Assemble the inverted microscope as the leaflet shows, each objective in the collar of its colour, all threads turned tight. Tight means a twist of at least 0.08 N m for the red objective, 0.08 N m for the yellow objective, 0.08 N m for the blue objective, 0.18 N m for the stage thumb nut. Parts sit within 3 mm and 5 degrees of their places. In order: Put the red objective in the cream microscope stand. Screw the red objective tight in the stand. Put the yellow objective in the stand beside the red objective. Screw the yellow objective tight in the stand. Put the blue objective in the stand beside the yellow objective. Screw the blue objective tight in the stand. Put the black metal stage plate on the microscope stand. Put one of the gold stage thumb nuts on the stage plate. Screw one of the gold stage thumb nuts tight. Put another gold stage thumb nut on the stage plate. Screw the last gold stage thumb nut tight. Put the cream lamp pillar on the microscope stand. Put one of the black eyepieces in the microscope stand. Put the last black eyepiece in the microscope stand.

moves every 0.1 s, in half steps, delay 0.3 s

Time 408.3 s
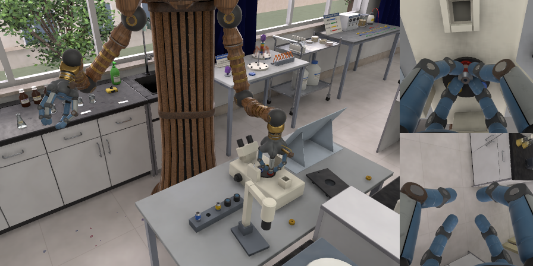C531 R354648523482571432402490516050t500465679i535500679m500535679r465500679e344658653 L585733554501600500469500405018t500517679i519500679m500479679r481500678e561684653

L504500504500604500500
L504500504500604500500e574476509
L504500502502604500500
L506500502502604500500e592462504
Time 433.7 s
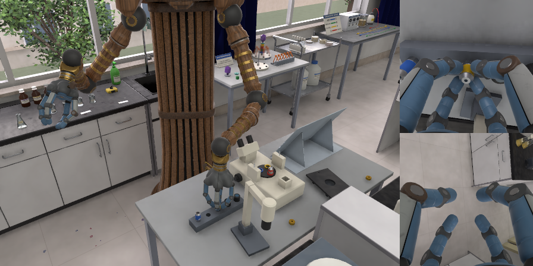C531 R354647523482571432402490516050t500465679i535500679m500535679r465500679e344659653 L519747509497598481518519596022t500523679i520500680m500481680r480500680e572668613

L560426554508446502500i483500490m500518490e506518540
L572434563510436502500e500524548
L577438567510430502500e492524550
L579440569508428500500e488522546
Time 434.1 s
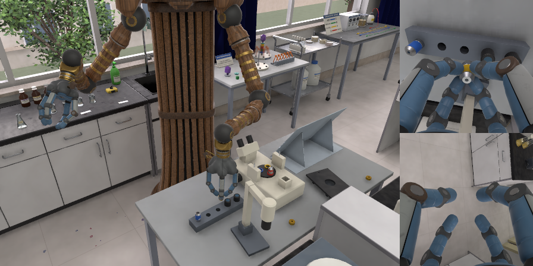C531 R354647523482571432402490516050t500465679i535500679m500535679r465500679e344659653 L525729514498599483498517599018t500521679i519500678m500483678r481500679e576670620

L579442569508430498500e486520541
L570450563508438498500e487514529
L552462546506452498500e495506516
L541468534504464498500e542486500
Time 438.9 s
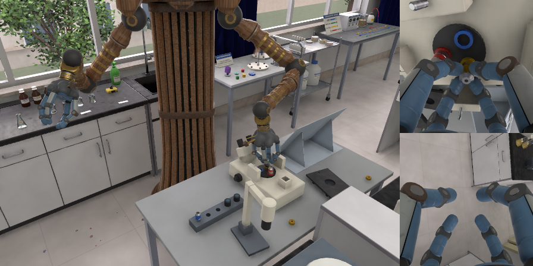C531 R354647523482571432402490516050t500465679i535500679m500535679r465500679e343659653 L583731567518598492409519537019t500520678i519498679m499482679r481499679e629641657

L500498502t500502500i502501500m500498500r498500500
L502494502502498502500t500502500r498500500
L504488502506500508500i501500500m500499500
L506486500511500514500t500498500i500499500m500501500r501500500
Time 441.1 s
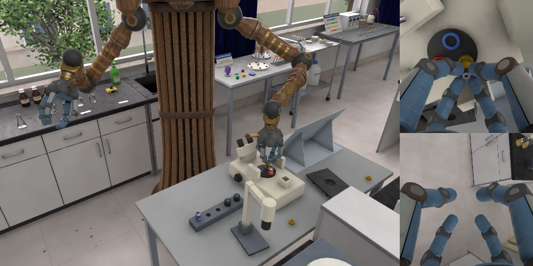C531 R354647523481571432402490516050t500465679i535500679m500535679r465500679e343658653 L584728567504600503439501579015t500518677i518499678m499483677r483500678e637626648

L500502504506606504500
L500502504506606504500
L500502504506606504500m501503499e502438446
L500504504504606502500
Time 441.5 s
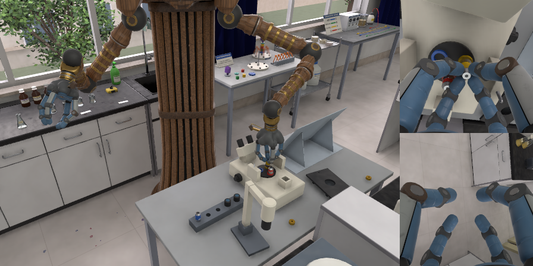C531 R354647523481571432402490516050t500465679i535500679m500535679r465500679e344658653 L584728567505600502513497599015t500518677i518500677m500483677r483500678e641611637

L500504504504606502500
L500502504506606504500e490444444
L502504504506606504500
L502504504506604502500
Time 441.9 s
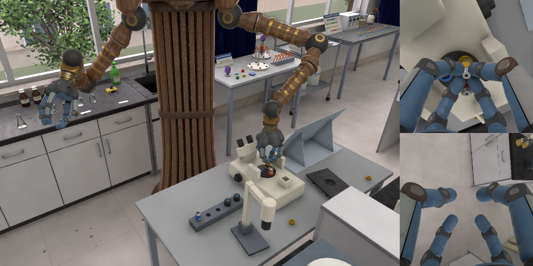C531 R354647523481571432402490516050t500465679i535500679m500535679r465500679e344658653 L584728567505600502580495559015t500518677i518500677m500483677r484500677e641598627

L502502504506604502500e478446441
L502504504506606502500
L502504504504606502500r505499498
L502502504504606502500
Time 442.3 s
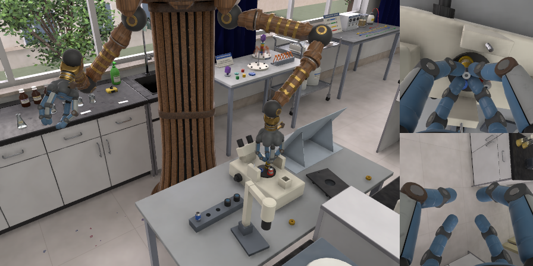C531 R354647523482571432402490516050t500465679i535500679m500535679r465500679e343659653 L584728567504600502600496494015t500518677i517500677m500483677r484500677e640589619

L502504504506604502500
L502504504506600502500e462456442
L502504504506596502500t500499500e472472459
L502504502504596502500e487490481
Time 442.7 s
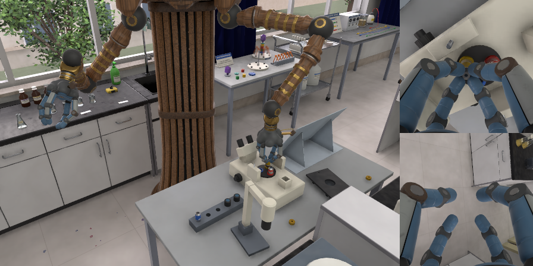C531 R354647523481571432402490516050t500465679i535500679m500535679r465500679e344658653 L584728567504600502566499425014t500517677i517500677m500483677r484500677e635578608

L504504504504596502500e496498494
L504504504504596502500e498506498
L502504502506594502500i497500499r504499498e498504496
L502504502504580502500i499500500m500501500r502500499e498502496
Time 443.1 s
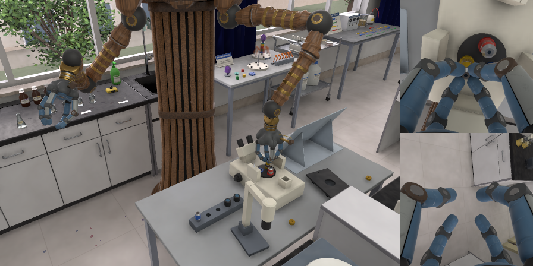C531 R354648523482571432402490516050t500465679i535500679m500535679r465500679e344658653 L584728567504600502489503401014t500517677i517500677m500483677r484500677e629571600

Re498498498 L502506502502558502500t500501500i501500500m500499500r499500500e500508500
L502502504500514500500i502500500m500498500r498500500e521532529
L502500502500470498500t500502500i503500500m500497500r497500500e532548547
L502500502498434498500t500502500
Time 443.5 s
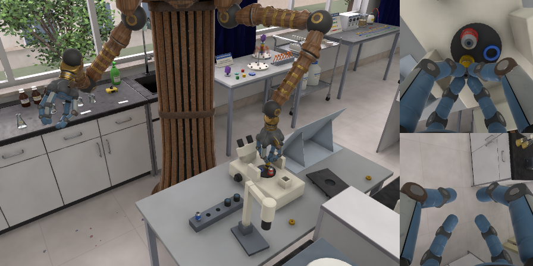C531 R354647523481571432402490516050t500465679i535500679m500535679r465500679e344658654 L584728567504600503436505423013t500517677i516500676m500484677r485500677e629571600

L502498502494410498500
L502496504494400498500
L500496504494400498500
L498496502496400496500
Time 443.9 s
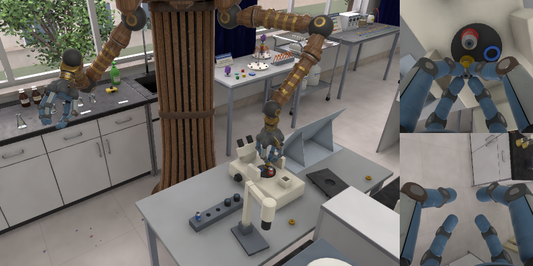C531 R354647523481571432402490516050t500465679i535500679m500535679r465500679e344658653 L584728567504600503456505410018t500519677i519500676m500481677r482500677e636581611

L498498502496400496500t500501501i501500501m500499501r498500501
L500500502494398496500t500502501i502500501m500498501r497500501
L500500502494398496500i503500502m500497502e508552542
L500500502496400498500t500502501r498500501
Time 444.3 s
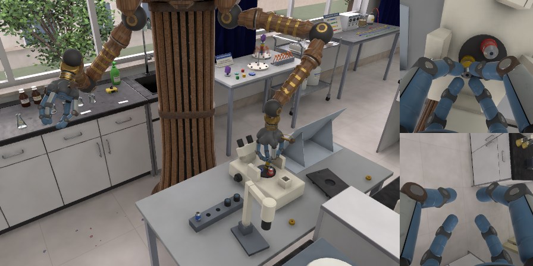C531 R354647523482571432402490516050t500465679i535500679m500535679r465500679e344658653 L584727567504600503531502405019t500519677i519500676m500481677r481500677e641592622

L500500502496400498500m500498501
L500500502496400496500r499500501
L498500502496400496500
L498500502494400496500i501500500
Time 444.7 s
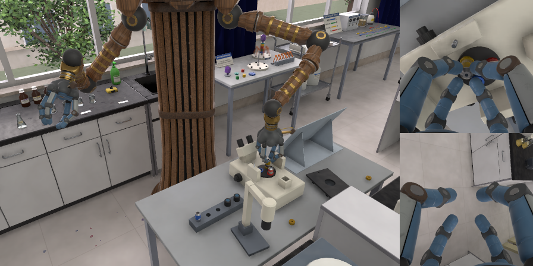C531 R354647523482571432402490516050t500465679i535500679m500535679r465500679e343658653 L585727567504600503589498454024t500522678i522500678m500478679r478500678e642604632

L500500502494400496500
L500498502494400498500
L500500502496400498500e478562537
L498500502496400496500
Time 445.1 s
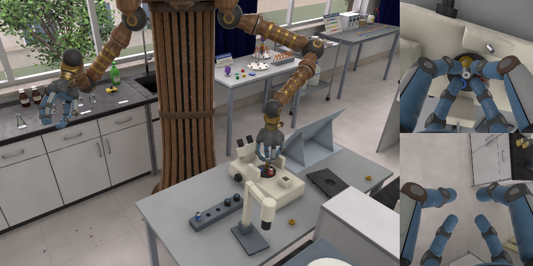C531 R354647523482571432402490516050t500465679i535500679m500535679r465500679e343658653 L584727567504600503598495519025t500522679i522500678m500478679r477500679e641614640

L500500502496400496500e473562531
L498500502496406496500e477546523
L500500502496414496500
L500498502496416498500
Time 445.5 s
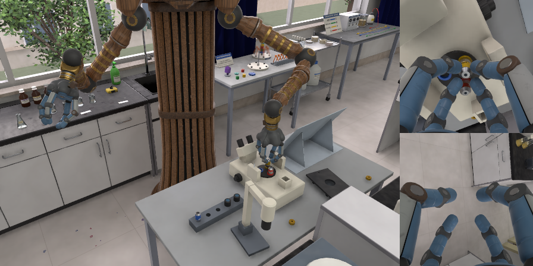C531 R354647523481571432402490516050t500465679i535500679m500535679r465500679e343658653 L585727567504600503557495582025t500522679i523500678m500478679r477500679e636628649

L500500502496408498500e461562530
L500500502494402496500
L498504502494400496500
L498504502496410496500t500495500i496500500m500505500r505501500
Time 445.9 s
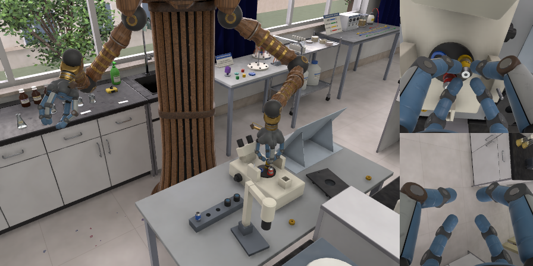C531 R354647523482571432402490516050t500465679i535500679m500535679r465500679e343658653 L585727567503600503483498599025t500522679i523500678m500478679r477500679e628643658

L500504502498430496500r505500500e460542510
L500504502498454498500t500495500i496500500m500505500r505500500e486514501
L502502502498480498500t500500499i500501500m500501500r506500500
Lt500497498i497500498m500504497r504500497
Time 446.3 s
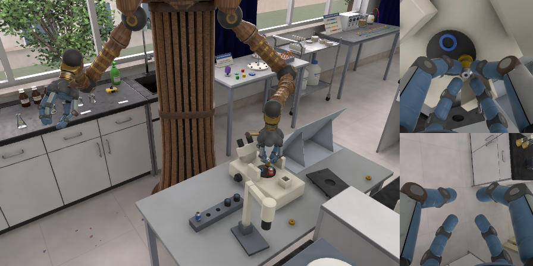C531 R354647523482571432402490516050t500465679i535500679m500535679r465500679e343658653 L584728567504600503423501564020t500520679i521500679m500480679r480500679e617656664

L500504502500500500500t500494497i492500496m499509495r508500495
Li492499496m499508496r506500495
Lm499507497
L500502502500512500500
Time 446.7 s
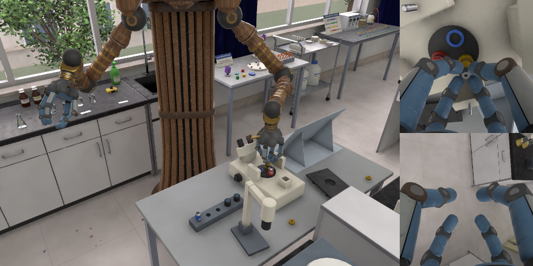C531 R354647523482571432402490516050t500465679i535500679m500535679r465500679e343658653 L584728567504600503415502552018t500519679i520500679m501481679r483500680e616656664

L502502502502534500500r505500498
L502504502502562502500r504500499e543456478
L502504502504588504500
L502504502504606504500i494501497m502507496
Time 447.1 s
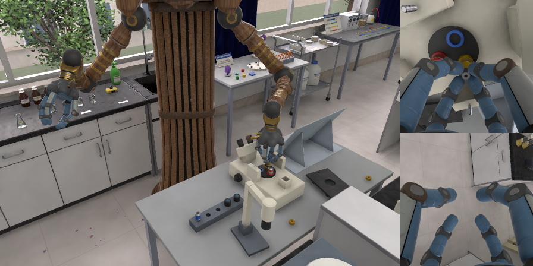C531 R354647523482571432402490516050t500465679i535500679m500535679r465500679e343658653 L584728567504600503416502554016t500517678i519500678m500482679r484500677e617656664

L500504502504612504500
L500504502506612504500e550420452
L500504502506612504500
L500504502506612504500
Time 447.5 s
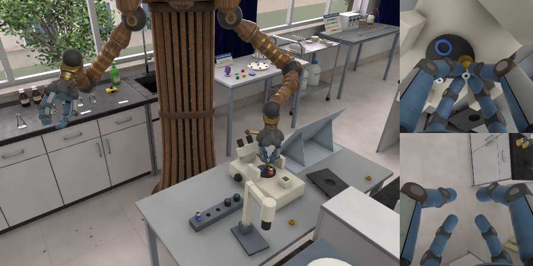C531 R354647523482571432402490516050t500465679i535500679m500535679r465500679e343658653 L584728567505600503461499592015t500517679i519499678m499482678r484501678e627644658

L500504504506612504500
L500504504506612504500
L500504504506612504500e518426445
L500504504506612504500
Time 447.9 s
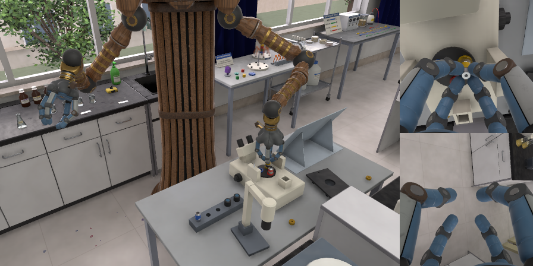C531 R354647523481571432402490516050t500465679i535500679m500535679r465500679e343658653 L584728567505600503550495586015t500517678i518500678m500483678r484501678e638623646

L500504504506612504500
L500504504506612504500
L502504504506610504500
L502504504506608504500e494438442
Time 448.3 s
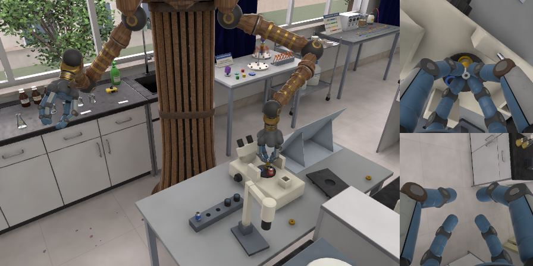C531 R354647523481571432402490516050t500465679i535500679m500535679r465500679e343658653 L584728567505600502598495521014t500517678i518500677m500483678r485501678e641608635

L502504506506606502500
L502504506506606502500
L502504504506606504500
L502506504506606504500
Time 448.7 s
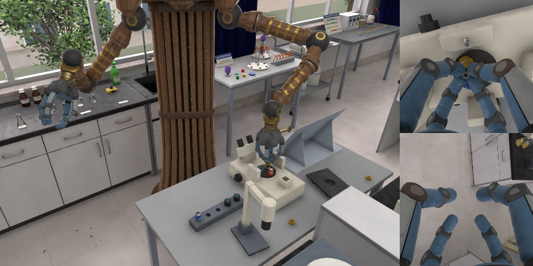C531 R354647523481571432402490516050t500465679i535500679m500535679r465500679e343658653 L584728567504600502587498452014t500517678i517500677m500483677r485501678e641598626

L502506504506606502500t500496497m501504498r503498498e474452441
L502504504506606502500
L504504504506606502500
L504504504504604504500t500497499i497501499m500504499r503499499
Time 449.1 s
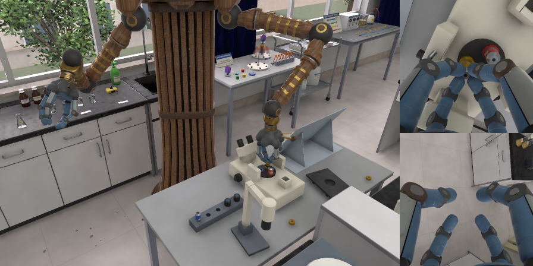C531 R354647523482571432402490516050t500465679i535500679m500535679r465500679e343658653 L584728567504600502527501404013t500516678i517500677m501484677r485500678e639586616

L504504504504588502500t500499500i499500500m500501500r501500500e483482473
L504504504504564502500t500501500i501500500m500499500r500501500e492502490
L504502504502518500500t500502500i502500500r499500500
L504502502498470500500t500502500i502500500m500498500r498500500
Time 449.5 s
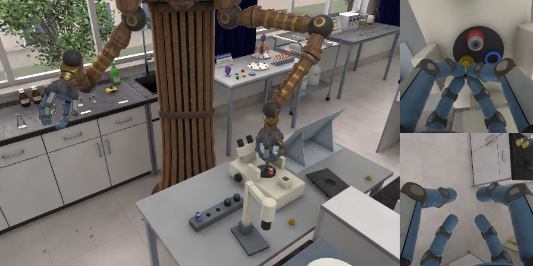C531 R354648523482571432402490516050t500465679i535500679m500535679r465500679e343658653 L584728567504600502451504413012t500516677i516500677m501483677r484500677e633576605

L502500502496432498500t500502500i503500500m500497500r498499500
L502498502496408498500r498500500
L502496502496398498500t500501500i501500500
L500496502496396498500i499500500
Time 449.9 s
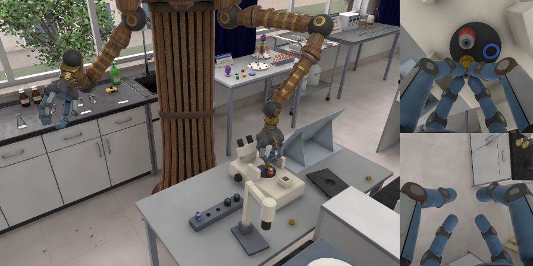C531 R354647523482571432402490516050t500465679i535500679m500535679r465500679e343658653 L584728567504600503439505421016t500518677i518500677m501482677r483500678e634577606

L500498502494396496500
L500498502494396496500t500501500i500500501r498500500
L498498504496396496500t500502501i502500502m500498501r497500501
L500500502496396496500
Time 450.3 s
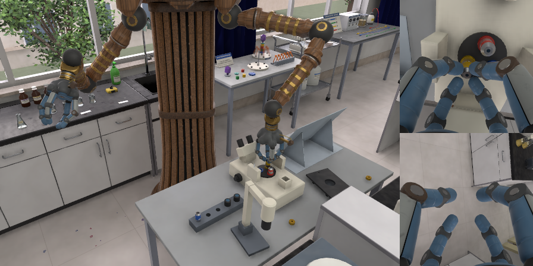C531 R354647523482571432402490516050t500465679i535500679m500535679r465500679e343658653 L584727567504600503508503400020t500520678i520500677m501480677r481500678e639586617

L500500502494396496500t500502501i502500501r498500501
L500500502494396498500m499499501e500554542
L498500502494396498500i502500500
L498500502496394496500
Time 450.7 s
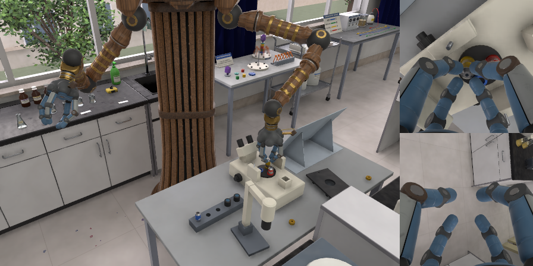C531 R354647523482571432402490516050t500465679i535500679m500535679r465500679e343658653 L585727567504600503583498444023t500521678i521500678m501479678r479500678e642602631

L498500502496392496500m500499500r499500500
L500500502494390496500
L500500502494390496500
L500500502494392496500
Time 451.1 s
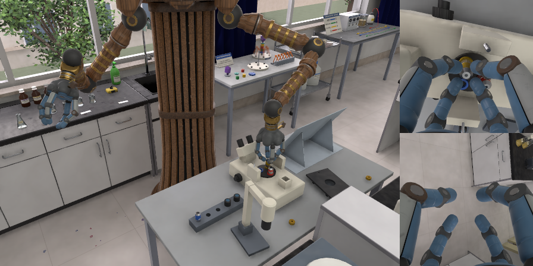C531 R354647523482571432402490516050t500465679i535500679m500535679r465500679e343658653 L584727567504600503599496511025t500522679i522500679m500478679r478500679e641612638

L500500502496396498500
L498500502496406498500e477546523
L498500502496414496500
L500498500496408496500e469552523
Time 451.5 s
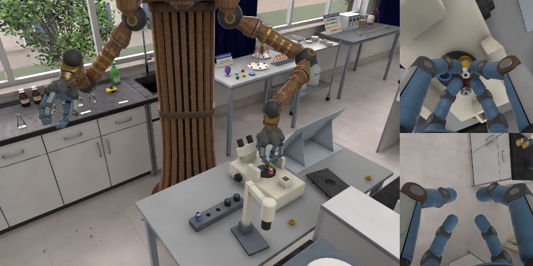C531 R354647523482571432402490516050t500465679i535500679m500535679r465500679e343658653 L585727567504600503558495581026t500522679i523500679m500477679r477500679e636628650

L500500502496398496500
L500500502494392496500
L500504504494392496500t500499500i499500500m500502500r500501500
L500506504496410496500t500495500i496500500m500505500r504500501e445560524
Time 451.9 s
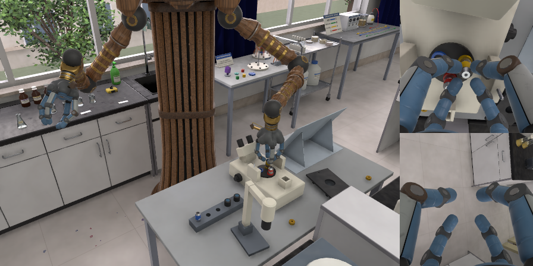C531 R354647523482571432402490516050t500465679i535500679m500535679r465500679e343658653 L585727567504600503481498598026t500522679i523500679m500477679r477500679e628643658

L500506502498434498500m500505500e470532507
L500504500498462498500t500495500i495500500m500505500r505500500
Lt500500499i501500500m500500499r506500500e500500496
Lt500498499i498499499m500503499r502500499
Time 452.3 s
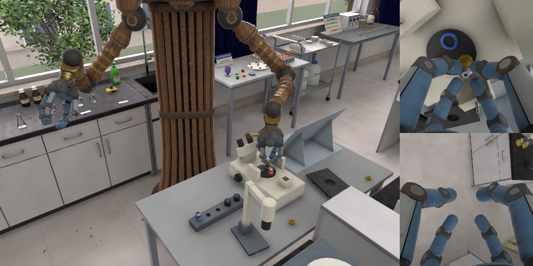C531 R354647523482571432402490516050t500465679i535500679m500535679r465500679e343658653 L584728567504600503424501565022t500521679i522500679m500479679r479500679e618655663

Lt500495497i494500496m500507496r506500496
Lt500493497i491500496m500509496r508500495
L500502502500520500500
L500502502502544500500r506500497
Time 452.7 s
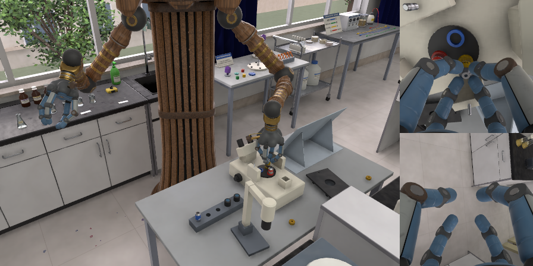C531 R354647523482571432402490516050t500465679i535500679m500535679r465500679e343658653 L584728567504600503414502551018t500519679i520501679m500481679r482500680e617656663

L502502502504574502500i493500497
L502502502504598504500
L502502502504610504500e560422460
L500504502506612504500
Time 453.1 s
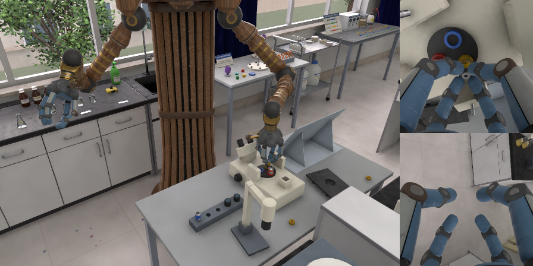C531 R354647523482571432402490516050t500465679i535500679m500535679r465500679e343658653 L584728567505600503422502563016t500518679i519500678m499482679r483500679e619653662

L500504502506612504500m502507497
L500502502506612504500
L500502504506612504500e534420449
L500504504506612504500
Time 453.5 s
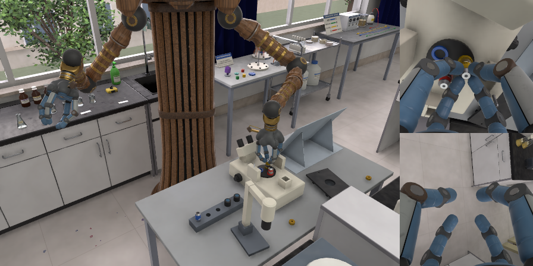C531 R354647523481571432402490516050t500465679i535500679m500535679r465500679e343658653 L584728567505600503488498599016t500518679i519500678m499482679r483500678e631638655

L500504504506614504500i493501497m503508496r506499497
L500504504506614504500
L500504504506612504500
L502504504506612504500
